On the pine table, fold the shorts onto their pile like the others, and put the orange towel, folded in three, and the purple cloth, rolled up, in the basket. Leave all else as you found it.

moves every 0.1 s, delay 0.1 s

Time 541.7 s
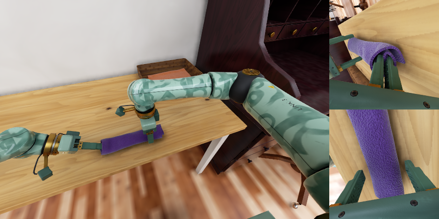C546 R484613320500600500470500595074e556550318 L439610305578558525437574525004e367547234 E486546

R500510499500500500497
hold
R500501498500500500497
R501500497
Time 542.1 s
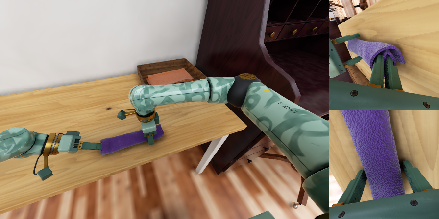C546 R483617321500600500470500595068e556553317 L439610305578558525437574525004e367547234 E486546

R501500496500500500497
R502499496
R502499496500500500497
R502498496
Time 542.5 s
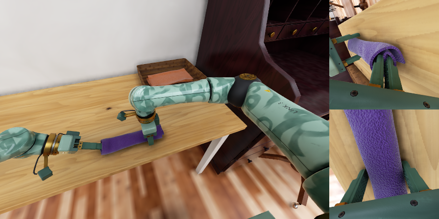C546 R484617319500600500470500595062e556553317 L439610305578558525437574525004e367547234 E486546

R501497496500500500497
R501496496
R501496497500500500497
R501497498
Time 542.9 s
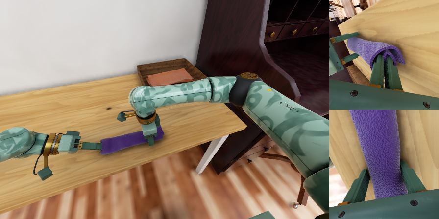C546 R484616318500600500470500595056e556552317 L439610305578558525437574525004e367547234 E486546

R501497498500500500497
hold
R500499499500500500497
hold
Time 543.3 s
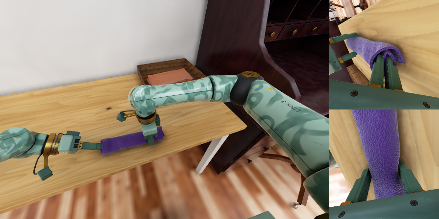C546 R484615317500600500470500595050e557551318 L439610305578558525437574525004e367547234 E486546

R500500500500500500497
hold
R500499500500500500497
hold
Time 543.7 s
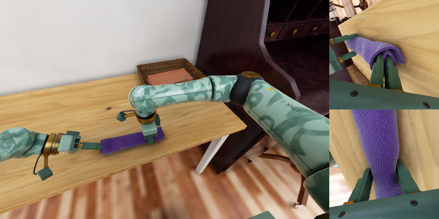C546 R484615317500600500470500595044e557552318 L439610305578558525437574525004e367547234 E486546

R500500499500500500497
R501500499
R501500499500500500497
hold
